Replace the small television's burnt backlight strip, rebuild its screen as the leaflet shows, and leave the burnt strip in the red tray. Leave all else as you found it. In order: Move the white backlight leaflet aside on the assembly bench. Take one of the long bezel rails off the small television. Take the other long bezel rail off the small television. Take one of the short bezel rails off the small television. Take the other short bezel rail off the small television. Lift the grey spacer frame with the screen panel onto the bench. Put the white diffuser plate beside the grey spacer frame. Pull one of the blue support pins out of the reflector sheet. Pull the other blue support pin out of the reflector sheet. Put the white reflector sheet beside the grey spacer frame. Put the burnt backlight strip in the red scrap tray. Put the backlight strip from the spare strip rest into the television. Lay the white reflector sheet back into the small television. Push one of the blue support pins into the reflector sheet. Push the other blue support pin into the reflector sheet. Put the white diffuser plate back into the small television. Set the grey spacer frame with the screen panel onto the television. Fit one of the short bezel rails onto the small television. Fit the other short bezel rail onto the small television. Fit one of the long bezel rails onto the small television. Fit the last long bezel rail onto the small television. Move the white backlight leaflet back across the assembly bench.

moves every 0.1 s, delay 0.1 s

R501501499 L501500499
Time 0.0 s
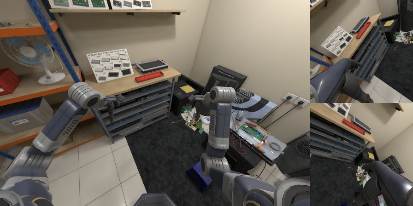C543 R558613357500600500497500600096t515488623i521606624m504606625r487607622l472604602e564623284 L444604345500600500503500400096t515512623i521394624m504394625r487393622l472396602e396597280

hold
Li501500500r500511501l500502501
L502500499i502500500m501500500r500542494l502524507
Li502500500m502500500r502563467l506554496
Lr503551448l507561468
Ll505539455
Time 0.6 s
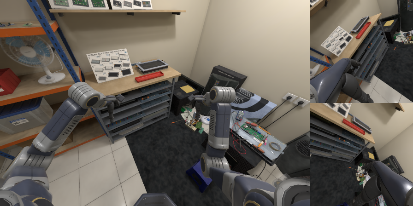C543 R558613357500600500497500600096t515488623i521606624m504606625r487607622l472604602e564623284 L444604345500600500503500400096t515512623i523395624m505394625r488437614l474423609e396597280

Ll501511465
Ll500499484
Lr500499495l500499494
R502498499 L502498499l501500497
R502491499e497489503 L502491499e496494492
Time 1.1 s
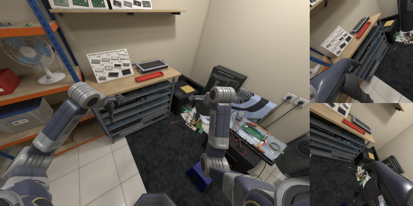C543 R558613357500600500497500600096t515488623i521606624m504606625r487607622l472604602e564623284 L444604345500600500503500400096t515512623i523394624m506394625r490460569l478461561e396597280

R501483499e497481502 L502482499r500500499e496486492
R501479499e497477502 L501478499e497482492
R502481498e497478502 L501480498e497483491
R502485499e496482501 L502485499e496487490
Re496490501 L502493499
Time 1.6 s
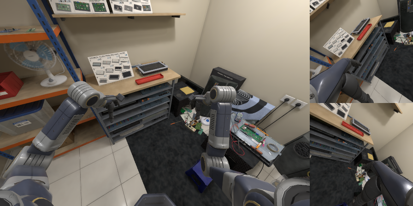C543 R559612357500600500497500600096t515488623i521606624m504606625r487607622l472604602e564623285 L444604344500600500503500400096t515512623i523394624m506394625r490460566l479461560e396597280

hold
R501501499
hold
hold
hold
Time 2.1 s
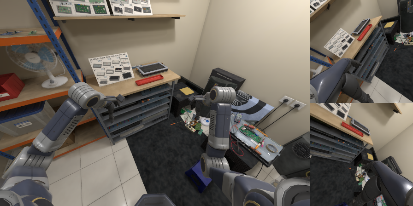C543 R559613357500600500497500600096t515488623i521606624m504606625r487607622l472604602e564623284 L444604344500600500503500400096t515512623i523394624m506394625r490460566l479461560e396597280

B502500500
B506500499
B510500499
B514500498
B519501498
B524501497
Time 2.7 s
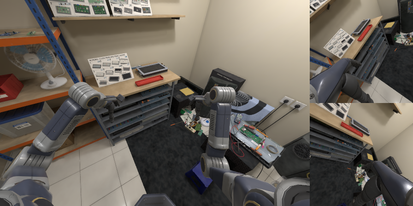C543 R559613357500600500497500600096t515488623i521606624m504606625r487607622l472604602e564623285 L444604345500600500503500400096t515512623i523394624m506394625r490460566l479461560e397597280

B527500497
B531500496
B535501496
B538501495
B541500495
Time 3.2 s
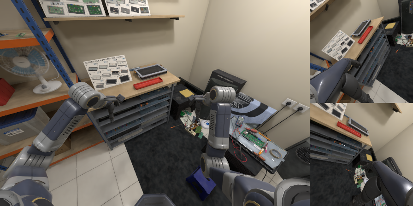C543 R559613357500600500497500600096t515488623i521606624m504606625r487607622l472604602e564623285 L444604345500600500503500400096t515512623i523394624m506394625r490460566l479461560e396597280

B544500495
B547501495
B550501494
B553501494
B555501494
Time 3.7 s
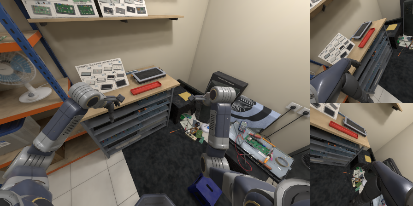C543 R559613357500600500497500600096t515488623i521606624m504606625r487607622l472604602e564623285 L444604345500600500503500400096t515512623i523394624m506394625r490460566l479461560e396597280

B556500492
B558498491
B559499493
B559501494
B559502494
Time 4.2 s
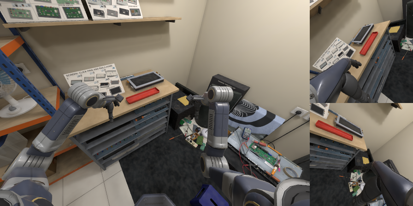C542 R556613359500600500497500600096t515488623i521606624m504606625r487607622l472604602e561623287 L442604346500600500503500400096t515512623i523394624m506394625r490460566l479461560e394598282

B559502494
B559501494
B558501493
B558501493
B557501493
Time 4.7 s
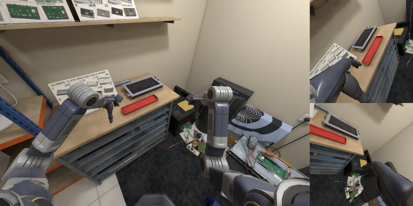C542 R556613359500600500497500600096t515488623i521606624m504606625r487607622l472604602e561623287 L442604346500600500503500400096t515512623i523394624m506394625r490460566l479461560e394598281

B555501494
B553501494
B551499495
B549499495
B545501494
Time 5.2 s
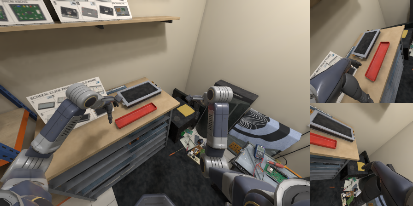C543 R555614357500600500497500600096t515488623i521606624m504606625r487607622l472604602e559623283 L441605344500600499503499400096t515512623i523394624m506394625r490460566l479461560e392598277

B542501494
B539501495
B536501496
B533501497
L501500499 B529501497
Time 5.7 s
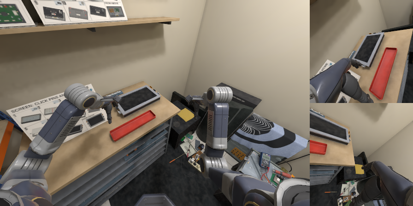C543 R555613357500600500497500600096t515488623i521606624m504606625r487607622l472604602e559623284 L441605344500600500503500400096t515512623i523394624m506394625r490460566l479461560e392599277

B524501497
B520500497
B516500498
B512500499
B508500499
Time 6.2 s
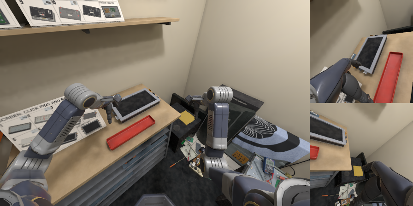C543 R555613357500600500497500600096t515488623i521606624m504606625r487607622l472604602e559623284 L441604344500600500503500400096t515512623i523394624m506394625r490460566l479461560e392599277

hold
hold
hold
hold
hold
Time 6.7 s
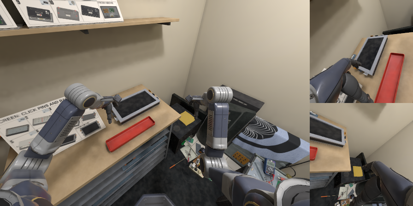C543 R555613357500600500497500600096t515488623i521606624m504606625r487607622l472604602e559623284 L441604344500600500503500400096t515512623i523394624m506394625r490460566l479461560e391599277

hold
B502503500
B510511500
B520523500
B529533499
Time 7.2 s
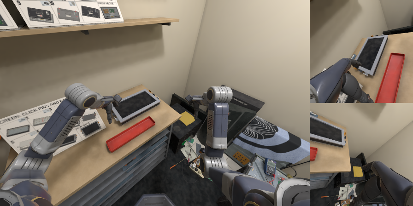C543 R554613357500600500497500600096t515488623i521606624m504606625r487607622l472604602e558623286 L440604345500600500503500400096t515512623i523394624m506394625r490460566l479461560e390599278

B532538499
B530536500
B523527500
B513514499
hold
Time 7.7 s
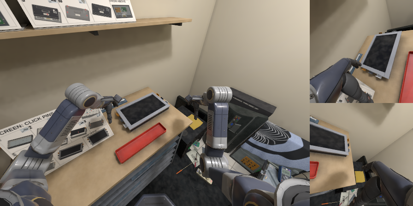C543 R556613356501600499497501600096t515488623i521606624m504606625r487607622l472604602e562623283 L441605344501600499503499400096t515512623i523394624m506394625r490460566l479461560e394598276

hold
hold
hold
hold
hold
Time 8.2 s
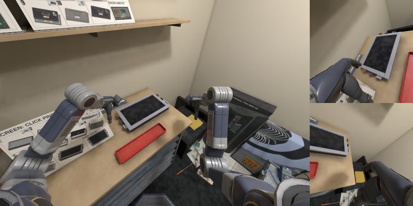C543 R555613357500600500497500600096t515488623i521606624m504606625r487607622l472604602e558623285 L440604345500600500503500400096t515512623i523394624m506394625r490460566l479461560e391599278

hold
hold
hold
hold
L495500499500499500500
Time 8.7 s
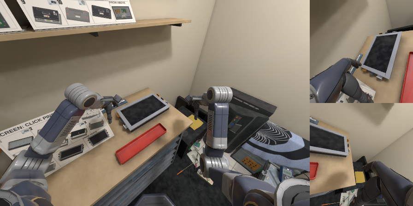C543 R555613357500600500497500600096t515488623i521606624m504606625r487607622l472604602e559623284 L441604344500600500503500400096t515512623i523394624m506394625r490460566l479461560e391599277

L490499497500497500500t500496501i501507501m500504500
L481496494500494500500t500488501i501515501m500512500
L474494493500491500500i500514501m500512500
L470494491500490500500t500487500i500511500m500512500
L469494490499490500500t500488500i500511500m500512500
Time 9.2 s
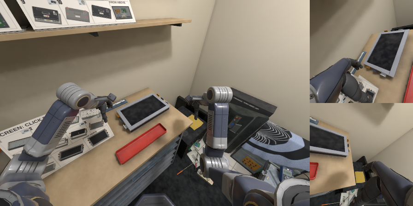C543 R555613357500600500497500600096t515488623i521606624m504606625r487607622l472604602e559623284 L433603343500600500512500401081t515502624i524408626m506404625r490460566l479461560e389599274

L468494489499489500500t500487500i500511500m500512500e489495487
L468494487499489500500t500487500i500510500m500512500e488493486
L468493485500490500500t500495500i500505500m500505500e485489481
L469493483500490500500t500497500i500503500m500505500e480480476
L469494481499489500500t500501500m500501500e478475472
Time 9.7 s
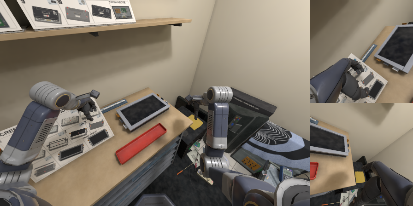C543 R555613357500600500497500600096t515488623i521606624m504606625r487607622l472604602e559623284 L415599337501600499531498405048t515485624i524423626m506421625r490460566l479461560e383596265

L468494479499489500500t500493499i500505499m500504499r500500499l500500499e480474469
L469493477499490500500t500498500i500501500m500502500r499500500e483475467
L469494475499490500500t500493499i500503499m500504499r500500499e488482467
L469494474500489500500t500501500i500498500m501500500r500500501e492487467
L469493474500489500500i500498500r500500501e494485467
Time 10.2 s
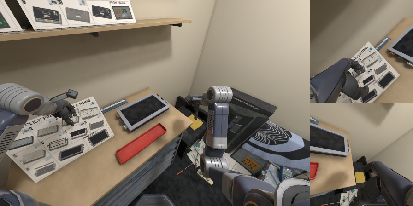C543 R555613357500600500497500600096t515488623i521606624m504606625r487607622l472604602e559623284 L398595326502600498549497413041t515481624i524426625m506424625r490460566l479461559e374585247

L470494478499491500500r500500501e496487472
L472496485499493500500e498492481
L475497499500495500500r500500499
L477498513500497500500
L479500522
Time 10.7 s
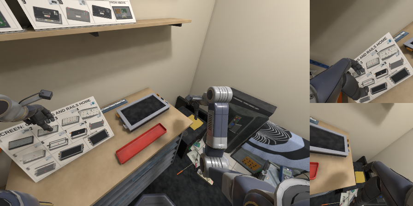C543 R555613357500600500497500600096t515488623i521606624m504606625r487607622l472604602e559623285 L382592317503600498562497422043t515482624i524424625m507424625r490460566l479461559e372580235

L480501524l500500501
L480500525
L480499524
L480500523e499490517
L482500522
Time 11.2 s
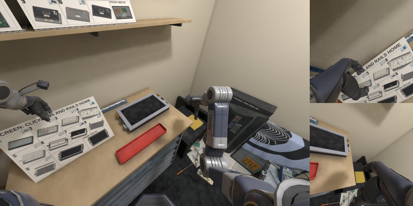C543 R555613357500600500497500600096t515488623i521606624m504606625r487607622l472604602e559623285 L370592331503600497563496422043t515482624i524424625m507424625r490460566l479461560e372578243

L487500516
L493500510
L497500504
hold
hold
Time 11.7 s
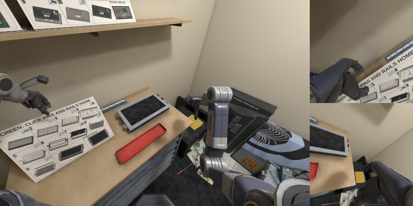C543 R555613357500600500497500600096t515488623i521606624m504606625r487607622l472604602e559623284 L363592339503600497563496422043t515482624i524424625m507424625r490460566l479461560e372575249

hold
hold
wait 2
L502500498
hold
L502500498
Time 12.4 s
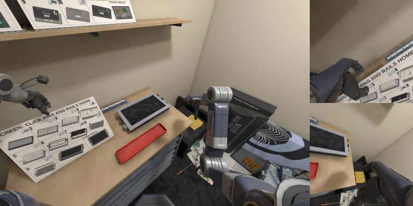C543 R555613357500600500497500600096t515488623i521606624m504606625r487607622l472604602e559623284 L364592338502600497563496422043t515482624i524424625m507424625r490460566l479461560e372575249

hold
hold
hold
L501504499498500499500
L501508499496500497500
L501512500493500494500
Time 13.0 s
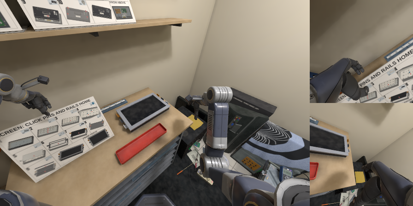C543 R555613357500600500497500600096t515488623i521606624m504606625r487607622l472604602e559623285 L364593338504600495563494422043t515482624i524424625m507424625r490460566l479461560e372576249

L500516500491499493500
L500516500493500494500
L500513499496500497500
L501509498498500499500
L501506498
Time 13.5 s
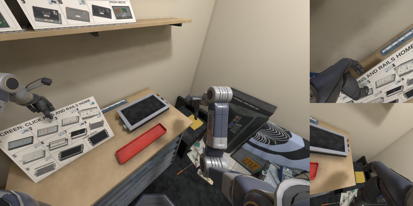C543 R555613357500600500497500600096t515488623i521606624m504606625r487607622l472604602e559623284 L364601338513598484562479424043t515482624i524424625m507424625r490460566l479461560e373576253

L501503499500500500500
hold
hold
Lt500496500i500504500m500503500
Li500505500m500504500
Lm500504500
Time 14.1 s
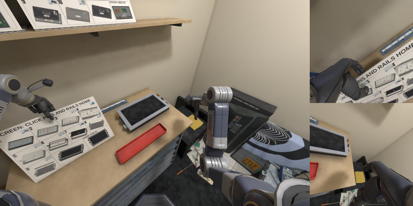C543 R555613357500600500497500600096t515488623i521606624m504606625r487607622l472604602e559623284 L364602338514598483562478424042t515482624i524425625m507424625r490460566l479461560e373577254

Lt500497500i500504500m500504500
Lt500497500i500504500m500504500
Li500504500m500504500
Lt500497500i500504500m500504500
Lt500497500i500504500m500504500
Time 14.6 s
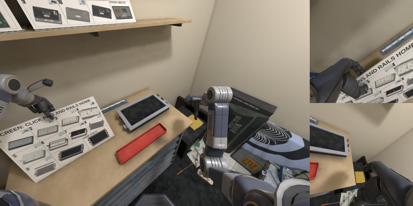C543 R555613357500600500497500600096t515488623i521606624m504606625r487607622l472604602e559623284 L364602338513598483562479424030t515477624i524432625m507431625r490460566l479461560e373577254

Lt500497500i500504500m500504500
Lt499497500i500505500m500504500
Lt499497500i500505500m500504500
Lt500496500i500505500m500504500
Lt500496500i500505500m500504500
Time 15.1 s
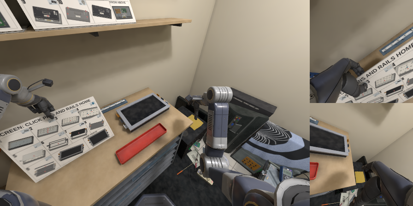C543 R555613357500600500497500600096t515488623i521606624m504606625r487607622l472604602e559623284 L364602338513598483562479424019t515472624i524439625m507437625r490460566l479461560e373577254

Lt500496500i500505500m500504500
Lt500496500i500505500m500504500
Lt500496500i500505500m500504500
Lt500496500i500505500m500504500
Lt500496500i500501499m500505500
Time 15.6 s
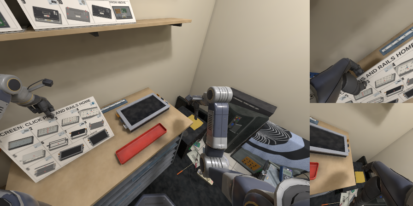C543 R555613357500600500497500600096t515488623i521606624m504606625r487607622l472604602e559623284 L364602338513598483562479424007t515467624i524445626m507444625r490460566l479461560e373577254

Lt500496500i499500499m500505500
Lt500496500
Lt500496499i499504499m499502499l500500499
Lt501485494i498510497m499508495r500500498l500499498
Lt503475488i497515494m498513492r500500497l501500497
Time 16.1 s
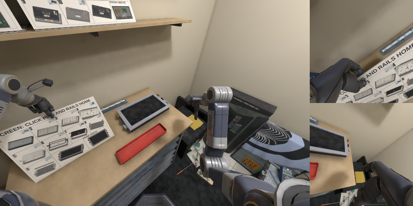C543 R555613357500600500497500600096t515488623i521606624m504606625r487607622l472604602e559623284 L364602338513598483562479424000t515462624i524447625m507447626r490460566l478461559e373577254

Lt504472486i496515493m498514491r500500497l501499497
Li495515493m499515492r500500497
Lt503473487r500500497l501500498
Lt503474488i499516493r500500497l500500498
Lt504473487m499513492r500500497l500500498
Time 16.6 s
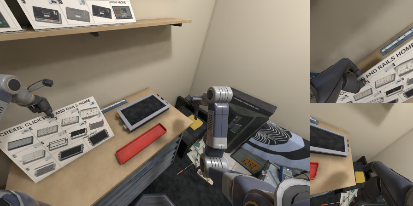C543 R555613357500600500497500600096t515488623i521606624m504606625r487607622l472604602e559623284 L364602338514598483562478424000t515461623i517449625m506449625r490460561l479460555e373577254

hold
Li496516492m499514491r500499497l500499498
hold
Li493517492l500499498
L503498497i491518491m499513492r500499499
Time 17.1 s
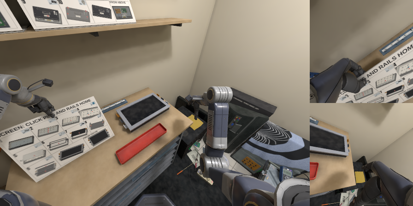C543 R555613357500600500497500600096t515488623i521606624m504606625r487607622l472604602e559623284 L364602338514598483562478424000t517461624i528450625m506449625r490459557l478459552e373577254

L505497494502500501500
L508495490503500502500e498499490
L511493487503500503500t503473487m500514492r499499499l500499499
L514492483504500503500
L516491481505500503500
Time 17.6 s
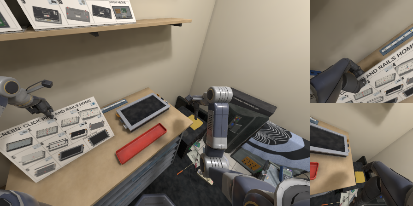C543 R555613357500600500497500600096t515488623i521606624m504606625r487607622l472604602e559623284 L367599334510599487562484424000t516461623i524449625m505449625r490458556l478458551e372577249

L517491480505500504500
L516491480504500504500t504473487i494520490m499513492r500499500
L515489482503500503500
L513488485503500502500i494520489m498512493e499495491
L510487489502500502500m497509495
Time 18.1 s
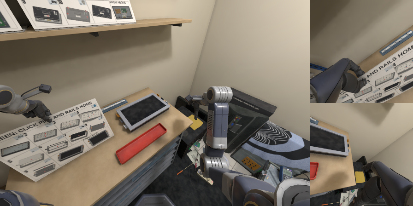C543 R555613357500600500497500600096t515488623i521606624m504606625r487607622l472604602e559623285 L375594325504600495563494423000t517462624i524450625m509449625r490457556l478458551e372580240

L507486492501500501500
L504488496t504471486
L502492498
hold
L501498499
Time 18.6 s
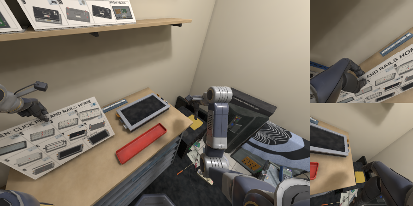C543 R555613357500600500497500600096t515488623i521606624m504606625r487607622l472604602e559623284 L377589322502600497563496423000t516462624i523450625m508449625r490457556l478458551e371577239

Lt506472487i495519490
hold
hold
L497500499501500501500
L492500500
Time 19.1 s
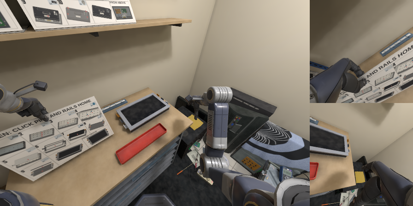C543 R555613357500600500497500600096t515488623i521606624m504606625r487607622l472604602e559623284 L377589322502600497563496423000t517461624i522450625m508449625r490457556l478458551e371577239

L484500502502499502500
L476499503503499503500
L469500504504499503500e500500493
L465500506505499503500e500500494
L464499507505499504500e500501497
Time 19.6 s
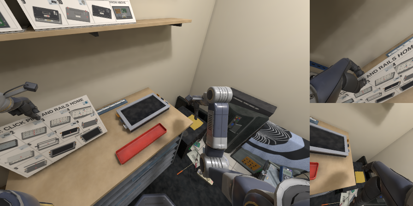C543 R555613357500600500497500600096t515488623i521606624m504606625r487607622l472604602e559623284 L364589325499600502564502424000t517461624i522450625m508449625r490457556l478458551e372578236

L465499507505499504500t507472486i496518490e501503501
L465500508505500504500e501503501
L466499508505500505500e500501502
L470499507504500504500i495520490m498509496e500501503
L474498506504501504500e500500504
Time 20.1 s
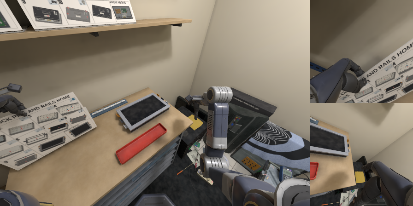C543 R555613357500600500497500600096t515488623i521606624m504606625r487607622l472604602e560623284 L344589330492599510564513425000t518461623i524449625m508449625r490457556l478458551e372579236

L482499505e500499503
L490499502502500502500
L497498500
L500499499
hold
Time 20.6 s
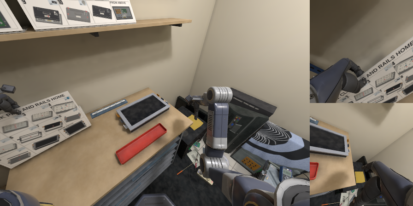C543 R555613357500600500497500600096t515488623i521606624m504606625r487607622l472604602e560623284 L336589332489598513563517425000t518461623i523449625m508449625r490457556l478458551e372580237

L502499499
hold
hold
hold
L501500496501502500500t507473487
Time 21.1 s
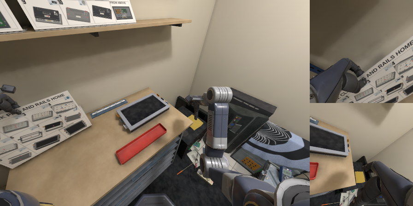C543 R555613357500600500497500600096t515488623i521606624m504606625r487607622l472604602e560623284 L336589332489598513563517425000t518461623i523449625m508449625r490457556l478458551e372580237

L500501494501503500500
L499503493500504500500
L499505494500504500500
L500507496
L501507498
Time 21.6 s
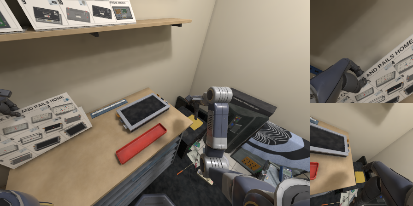C543 R555613357500600500497500600096t515488623i521606624m504606625r487607622l472604602e560623284 L335591330490598514559517421000t519461623i523449625m508449625r490457556l478458551e373582235

L502506499
L502504499t505479491i496516492m498506496
Lt502493498i499506498m499502499
Lt500501500i499499500m500499500
Lt499502500i498498500m501498500
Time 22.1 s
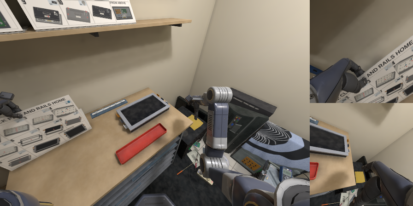C543 R555613357500600500497500600096t515488623i521606624m504606625r487607622l472604602e559623284 L335594330489598514559518421000t519462624i525448626m508448625r490457556l478458551e373584234

Lt500503500i499497500m501497500
L501501499t500504500i500496500m501496500
Lt498506500i500491500m499491500r500502504l501502503
Lt497503500i500494499m499493499r500501504l500501503
Lt497500501m498496500r500502507l501502506
